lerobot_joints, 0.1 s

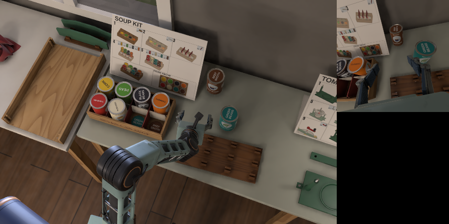R joints -5 22 -28 130 119 30 47, 569 -115 147, 73 5 -69, 6 -100 -1, 97. Torso joints 320. Camera -12 -242 1575, 37 15 -92, 26 -96 -6
{"j1.pos": -4.5, "j2.pos": 21.7, "j3.pos": -28.4, "j4.pos": 129.9, "j5.pos": 119.3, "j6.pos": 29.7, "j7.pos": 47.1, "grip.pos": 70, "t1.pos": 320.1}

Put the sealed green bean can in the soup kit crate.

{"j1.pos": -0.8, "j2.pos": 24.2, "j3.pos": -29.2, "j4.pos": 125.8, "j5.pos": 118.1, "j6.pos": 28.5, "j7.pos": 50.9, "grip.pos": 70, "t1.pos": 320.1}
